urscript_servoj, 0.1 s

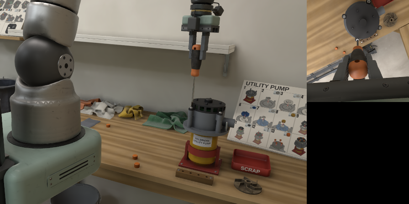R joints -10 16 -38 102 10 65 -17, 472 -174 392, 0 -1 -100, -23 -97 1, 31. Torso joints 583. Base. Camera -325 -480 448, 84 48 -25, 51 -86 7
servoj([-0.1733, 0.2739, -0.6576, 1.7859, 0.1718, 1.1325, -0.3011])
rq_move(183)
set_torso([0.583])
set_base([0.000, 0.000, 0.0000])

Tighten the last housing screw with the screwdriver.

servoj([-0.1697, 0.2824, -0.6546, 1.7939, 0.1779, 1.1186, -0.3046])
rq_move(205)
